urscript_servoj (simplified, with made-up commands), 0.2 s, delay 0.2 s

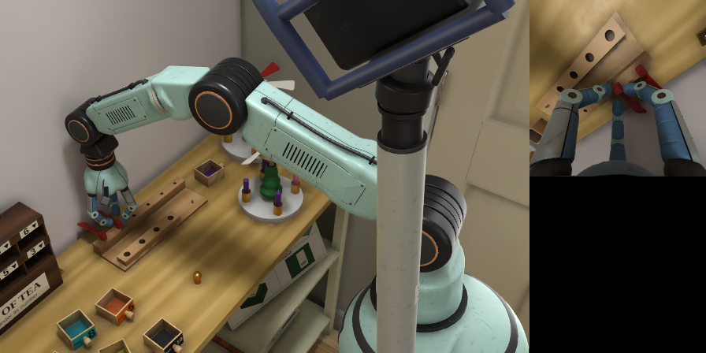R joints -7 55 59 0 62 -9, 612 85 846, -8 0 -100, 96 28 -7, 21, tips 0 -19 146, 16 9 146, -16 9 146. Torso joints 271. Base. Camera -197 725 1815, 41 -63 -65, -83 -55 1
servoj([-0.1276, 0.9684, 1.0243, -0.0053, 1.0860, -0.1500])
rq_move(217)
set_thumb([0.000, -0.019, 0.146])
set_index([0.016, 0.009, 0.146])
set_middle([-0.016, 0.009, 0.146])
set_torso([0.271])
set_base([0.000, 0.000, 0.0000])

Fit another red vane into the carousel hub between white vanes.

servoj([-0.1275, 0.9889, 1.0198, -0.0059, 1.0695, -0.1526])
rq_move(238)
set_thumb([0.000, -0.016, 0.146])
set_index([0.011, 0.006, 0.146])
set_middle([-0.009, 0.006, 0.146])
